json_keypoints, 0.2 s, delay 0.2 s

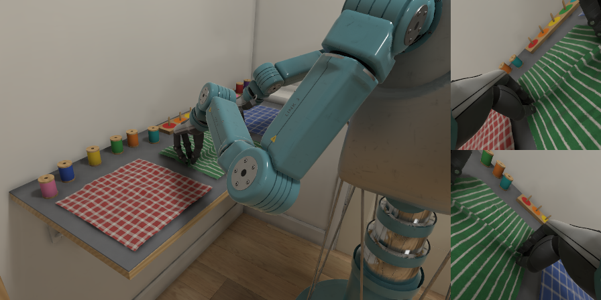R 519 83 14, 0 0 -100, 98 18 0, 2, tips 15 31 123, 21 48 125, 4 49 125. L 484 280 14, 0 0 -100, -99 -17 0, 0, tips 16 -33 124, 21 -47 124, 4 -47 125. Base. Camera -147 763 461, 63 -62 -47, -69 -72 3
{"right": {"points": [519.1, 82.4, 134.0, 507.9, 80.8, 14.0, 529.7, 84.7, 14.0], "thumb": [15.2, 31.1, 123.3], "index": [21.2, 47.6, 124.6], "middle": [4.2, 49.1, 124.6]}, "left": {"points": [483.9, 280.3, 134.5, 474.0, 278.6, 14.5, 493.8, 282.0, 14.5], "thumb": [15.6, -33.1, 124.0], "index": [20.8, -46.7, 124.4], "middle": [3.9, -47.1, 125.0]}, "base": [0.0, 0.0, 0.000]}

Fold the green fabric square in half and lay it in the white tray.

{"right": {"points": [519.1, 82.3, 132.5, 509.0, 80.8, 12.5, 528.7, 84.3, 12.5], "thumb": [18.7, 63.7, 109.9], "index": [18.5, 28.3, 114.0], "middle": [5.3, 40.0, 118.8]}, "left": {"points": [483.5, 280.3, 133.0, 473.4, 278.6, 13.0, 493.3, 282.0, 12.9], "thumb": [19.6, -70.0, 106.0], "index": [17.8, -24.4, 111.5], "middle": [5.1, -35.5, 117.5]}}
